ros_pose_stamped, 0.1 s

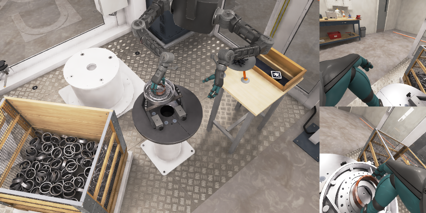R 639 10 611, 1 0 -100, 97 -26 0, 82, tips 15 -2 125, 24 95 126, 6 94 125, -10 43 56. L 619 335 755, 34 -47 -81, -77 -64 5, 96, tips 15 13 123, 24 -106 124, 6 -107 125, -10 -40 66. Base. Camera 1540 524 1908, -49 -28 -83, -46 89 -3
right_pose: {position: {x: 0.6395, y: 0.0099, z: 0.6109}, orientation: {x: 0.793, y: 0.609, z: 0.004, w: 0.000}}
right_gripper: {position: 0.0815}
right_thumb: {thumb_x: 0.0151, thumb_y: -0.0022, thumb_z: 0.1247}
right_index: {index_x: 0.0238, index_y: 0.0947, index_z: 0.1257}
right_middle: {middle_x: 0.0059, middle_y: 0.0939, middle_z: 0.1253}
right_ring: {ring_x: -0.0101, ring_y: 0.0431, ring_z: 0.0559}
left_pose: {position: {x: 0.6191, y: 0.3351, z: 0.7548}, orientation: {x: 0.865, y: -0.398, z: 0.265, w: 0.152}}
left_gripper: {position: 0.0960}
left_thumb: {thumb_x: 0.0148, thumb_y: 0.0128, thumb_z: 0.1228}
left_index: {index_x: 0.0240, index_y: -0.1061, index_z: 0.1241}
left_middle: {middle_x: 0.0058, middle_y: -0.1068, middle_z: 0.1250}
left_ring: {ring_x: -0.0098, ring_y: -0.0402, ring_z: 0.0657}
base: {forward: 0.0000, left: 0.0000, turn_left: 0.000}

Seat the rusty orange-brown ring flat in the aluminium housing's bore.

right_pose: {position: {x: 0.6396, y: 0.0093, z: 0.6077}, orientation: {x: 0.793, y: 0.609, z: 0.004, w: 0.000}}
right_gripper: {position: 0.0666}
right_thumb: {thumb_x: 0.0156, thumb_y: 0.0226, thumb_z: 0.1256}
right_index: {index_x: 0.0230, index_y: 0.0813, index_z: 0.1266}
right_middle: {middle_x: 0.0060, middle_y: 0.0835, middle_z: 0.1243}
right_ring: {ring_x: -0.0101, ring_y: 0.0432, ring_z: 0.0560}
left_pose: {position: {x: 0.6193, y: 0.3350, z: 0.7549}, orientation: {x: 0.865, y: -0.398, z: 0.265, w: 0.152}}
left_thumb: {thumb_x: 0.0154, thumb_y: 0.0131, thumb_z: 0.1231}
left_index: {index_x: 0.0239, index_y: -0.1061, index_z: 0.1241}
left_middle: {middle_x: 0.0057, middle_y: -0.1077, middle_z: 0.1251}
left_ring: {ring_x: -0.0098, ring_y: -0.0402, ring_z: 0.0658}
